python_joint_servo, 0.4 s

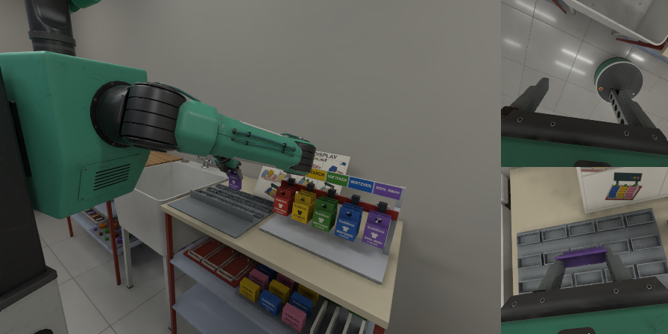R joints 71 37 -86 110 -143 86 88, 633 -156 142, 57 -13 -81, -23 -97 -1, 61. L joints 110 90 -86 117 102 -111 29, 401 503 375, 0 -1 -100, 0 -100 1, 110. Torso joints 738. Base. Camera -276 -592 481, 89 35 -28, 38 -92 6
right.servo_j([1.235, 0.654, -1.497, 1.924, -2.487, 1.497, 1.537])
right.gripper.move(0.061)
left.servo_j([1.921, 1.575, -1.497, 2.040, 1.774, -1.944, 0.504])
left.gripper.move(0.110)
torso.move(0.738)
base.move(0.000, 0.000, 0.000)

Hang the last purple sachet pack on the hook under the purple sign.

right.servo_j([1.198, 0.921, -1.516, 2.182, -2.509, 1.471, 1.566])
right.gripper.move(0.060)
left.servo_j([1.922, 1.573, -1.496, 2.038, 1.774, -1.946, 0.504])
torso.move(0.737)
